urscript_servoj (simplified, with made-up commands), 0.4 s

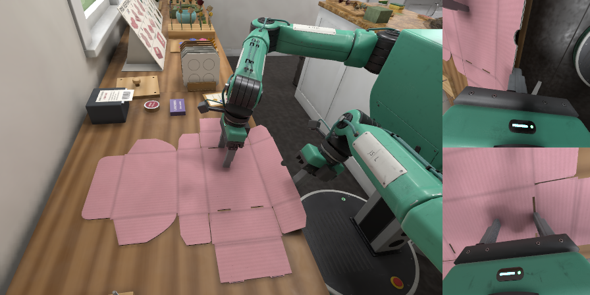R joints 91 26 -94 96 80 -82 71, 625 -68 816, 18 0 -98, 0 -100 0, 75. L joints 94 30 -102 134 57 -88 16, 463 77 819, 49 0 -87, -87 1 -49, 0. Torso joints 484. Base. Camera 740 443 1310, -15 -73 -67, -99 16 5
right: servoj([1.5852, 0.4555, -1.6453, 1.6757, 1.3995, -1.4381, 1.2367])
right: rq_move(82)
left: servoj([1.6426, 0.5319, -1.7856, 2.3395, 0.9870, -1.5357, 0.2752])
left: rq_move(255)
set_torso([0.484])
set_base([0.000, 0.000, 0.0000])

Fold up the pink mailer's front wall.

right: servoj([1.5668, 0.4589, -1.6565, 1.6740, 1.3958, -1.4269, 1.2353])
right: rq_move(81)
left: servoj([1.6971, 0.5446, -1.7570, 2.3057, 0.9381, -1.5401, 0.2305])
set_torso([0.486])
set_base([0.000, 0.000, 0.0001])
